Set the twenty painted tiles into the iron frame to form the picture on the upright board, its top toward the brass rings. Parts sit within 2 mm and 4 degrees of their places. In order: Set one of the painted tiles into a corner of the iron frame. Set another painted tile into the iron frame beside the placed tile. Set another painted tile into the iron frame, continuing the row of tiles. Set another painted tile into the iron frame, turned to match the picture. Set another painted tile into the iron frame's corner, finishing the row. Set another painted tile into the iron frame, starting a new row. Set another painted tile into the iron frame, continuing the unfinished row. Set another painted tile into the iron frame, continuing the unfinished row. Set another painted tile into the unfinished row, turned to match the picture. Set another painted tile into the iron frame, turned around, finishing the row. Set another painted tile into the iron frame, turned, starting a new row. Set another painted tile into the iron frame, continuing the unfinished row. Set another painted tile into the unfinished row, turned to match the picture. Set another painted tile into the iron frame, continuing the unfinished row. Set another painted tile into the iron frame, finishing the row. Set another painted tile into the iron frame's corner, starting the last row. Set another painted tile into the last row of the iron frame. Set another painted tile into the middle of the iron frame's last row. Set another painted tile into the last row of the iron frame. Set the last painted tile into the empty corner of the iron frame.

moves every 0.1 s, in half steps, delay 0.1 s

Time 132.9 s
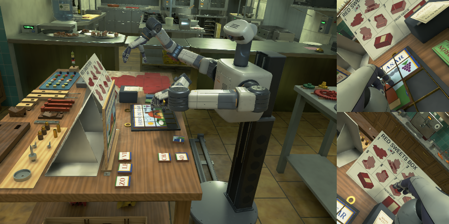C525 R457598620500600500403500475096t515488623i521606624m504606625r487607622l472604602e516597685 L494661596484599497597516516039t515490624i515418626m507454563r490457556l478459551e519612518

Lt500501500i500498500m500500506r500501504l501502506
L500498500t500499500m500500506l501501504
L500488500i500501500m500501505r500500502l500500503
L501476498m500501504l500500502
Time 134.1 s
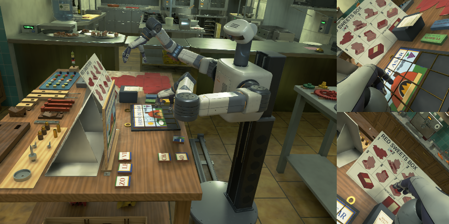C525 R457598620500600500403500475096t515488623i521606624m504606625r487607622l472604602e516597685 L502651575489599504592511462040t515491624i515415626m507456574r490459565l479461559e525605483

Re500502500 L537500402497566495500e597486365
L537502402495566494500
L536500404495564494500
L535500406497564495500
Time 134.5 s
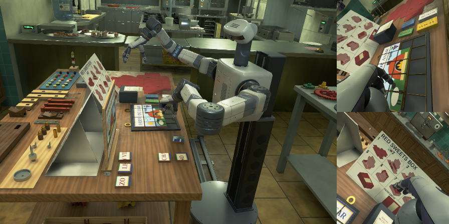C525 R457598620500600500403500475096t515488623i521606624m504606625r487607622l472604602e516597685 L510651555495600504565507425040t515491624i515415626m507456574r490460566l479461559e544603456

L533504406497564495500
L533508406495564496500
L536516404495566496500
L535522406495566496500
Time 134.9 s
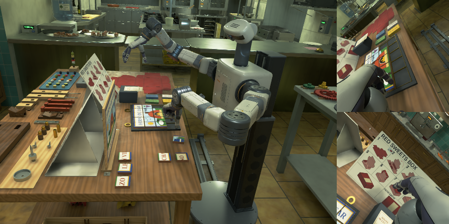C525 R457598620500600500403500475096t515488623i521606624m504606625r487607622l472604602e516597685 L518652536498600502526503403040t515491624i515415626m507456574r490460566l479461559e563603442

L529528425497552497500
L519530452496536499500
L510524476496518499500
hold
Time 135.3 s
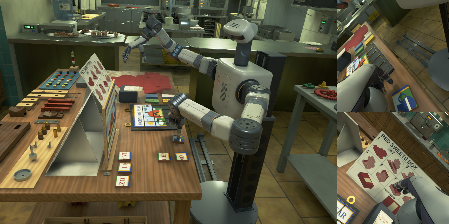C525 R458598620500600500403500475096t515488623i521606624m504606625r487607622l472604602e516597685 L523656523499600501495501400040t515491624i515415626m507456574r490460566l479461559e572608437

hold
hold
L499514497
L499528497e500504500
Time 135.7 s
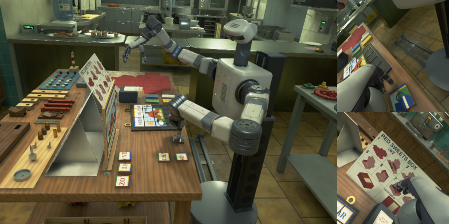C525 R457598620500600500403500475096t515488623i521606624m504606625r487607622l472604602e516597685 L523658522499600500492500400040t515491624i515415626m507456574r490460566l479461559e572609437

L501530498501500498500
L500522500
L500514500
hold
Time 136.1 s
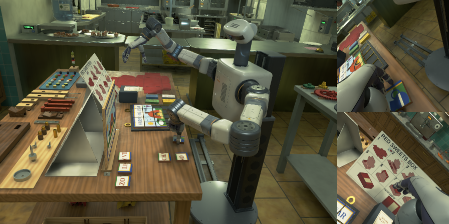C525 R457598620500600500403500475096t515488623i521606624m504606625r487607622l472604602e516597685 L523663521500600500492500400040t515491624i515415626m507456574r490460566l479461559e572610437

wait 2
Lt500495500i500504500
hold
Li500504500
Lt500496500i500505500
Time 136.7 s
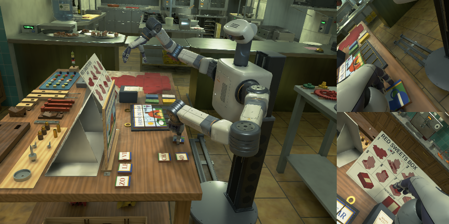C525 R457598620500600500403500475096t515488623i521606624m504606625r487607622l472604602e516597685 L523664521500600500492500400036t515488624i515418626m507456574r490460566l479461559e572610437

hold
Lt500501500i500501500
Lt501486498i501514498m500500499r500500499l500500499
Lt502472494i503528494m500500497r500500497l500500497
Lt503463490i504535490
Lt503468492i504531492m500500497r500500497
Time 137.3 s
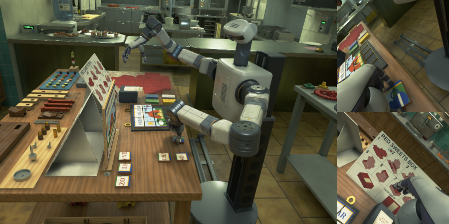C525 R457598620500600500403500475096t515488623i521606624m504606625r487607622l472604602e516597685 L523664521500600500492500400031t515485624i515422625m507456572r490460564l479460558e572610437

L500494500t502471493i504528493m500500497r500500497l501499498
L500482500t501477496i504523496m500500497l501499498
L498466506t501483497i502518497m500500497r500500497l501499498
L495452517498498499500t500487498i501513498m500500497r500499497l500500498
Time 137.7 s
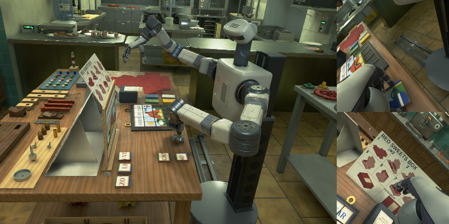C525 R457598620500600500403500475096t515488623i521606624m504606625r487607622l472604602e516597685 L523661521500600500492500400031t515484624i515422625m507456568r490460561l479460555e572610437

L488450540498496499500t501491499i501510499m500500497l500500498
L478456564497494501500t500492499i501509499m500500497r500499498l500500498e439474529
L470470583497494501500t500490499i501510499m500499498l500499498e422474543
L464484596496494501500t501485498i501514498m500499498r500499499e409480556
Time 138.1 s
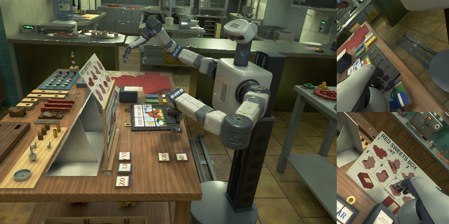C525 R458598620500600500403500475096t515488623i521606624m504606625r487607622l472604602e516597685 L521653529500600499495499400032t515485624i515421625m507456565r490459558l479459553e565606440

L464494604496492499500t501482497i501517497r500499499e405482569
L463498606498492499500e413484571
L464498604497492501500r500499499e419484578
L464500602497492501500t501483498e426484582
